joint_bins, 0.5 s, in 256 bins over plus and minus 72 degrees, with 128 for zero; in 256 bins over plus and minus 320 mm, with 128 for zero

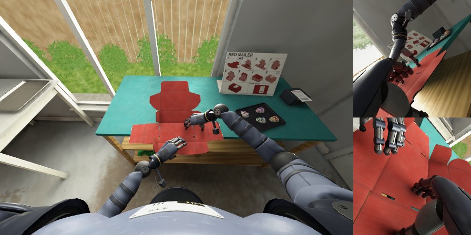R joints 34 33 -47 88 71 -62 -54, 515 -111 816, 11 0 -99, 14 99 1, 84, tips 15 -3 124, 21 96 125, 4 96 125, -12 96 122, -28 97 106. L joints -17 17 -29 108 67 -18 -64, 378 -16 813, 43 -49 -76, -50 58 -65, 84, tips 16 3 124, 21 -95 126, 4 -96 125, -12 -96 122, -28 -97 106. Torso joints 745. Base. Head 0 53. Camera 118 1 1449, 61 0 -79, 0 -100 0

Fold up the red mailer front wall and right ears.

128 128 128 128 128 128 127 183 128 129 128 128 128 128 128 128 128 128 128 128 128 128 128 137 109 138 146 62 70 184 219 128 128 128 128 128 128 128 128 128 128 128 128 128 128 128 128 128 128 128 128 128
